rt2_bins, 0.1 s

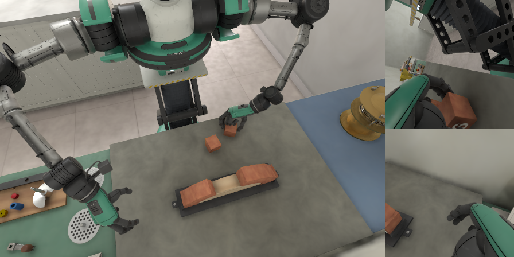R 516 -261 139, -12 42 -90, 99 0 -13, 77, tips 15 1 124, 24 93 126, 7 93 126, -10 40 66, -21 39 60. L 286 183 43, 30 -29 -91, 53 84 -9, 56, tips 15 -10 125, 24 -81 126, 6 -81 126, -10 -40 66, -21 -39 60. Base. Camera 651 -95 759, -49 13 -86, 28 96 -1

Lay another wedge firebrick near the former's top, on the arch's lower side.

0 128 128 128 128 128 128 49 128 128 128 128 128 128 128 128 128 128 128 128 128 128 128 128 128 125 128 128 128 170 128 125 128 128 131 128 128 132 128 128 128 128 128 128 128 128 128 128
